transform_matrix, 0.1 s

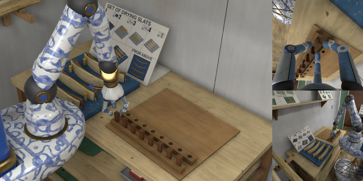R 376 -41 105, 14 1 -99, 99 -3 14, 35, tips 0 -25 147, 22 12 147, -22 13 147. Base. Camera -571 -1032 1240, 59 54 -60, 69 -73 2
matrix: 0.031 0.990 0.139 0.376 0.999 -0.032 0.005 -0.041 0.009 0.139 -0.990 0.105; gripper: 0.035; thumb: 0.000 -0.025 0.147; index: 0.022 0.012 0.147; middle: -0.022 0.013 0.147
base: 0.000 0.000 0.000

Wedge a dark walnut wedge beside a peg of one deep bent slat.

matrix: 0.032 0.989 0.142 0.376 0.999 -0.032 -0.001 -0.041 0.004 0.142 -0.990 0.101; gripper: 0.034; thumb: 0.000 -0.026 0.146
